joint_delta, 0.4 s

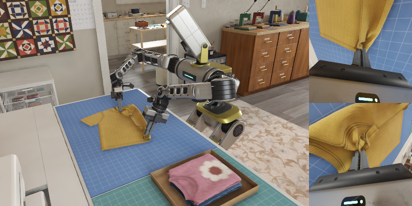R joints 108 68 -119 109 122 -46 -138, 447 -205 783, 20 61 -77, 25 73 64, 4. L joints 115 42 -116 124 75 -63 -17, 437 123 799, 41 -10 -90, -88 20 -43, 3. Torso joints 227. Base. Camera 865 993 1395, -43 -80 -42, -87 49 -3

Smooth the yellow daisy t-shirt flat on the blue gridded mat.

R500504499502496500503501 L501501500501501499500497 B500500500
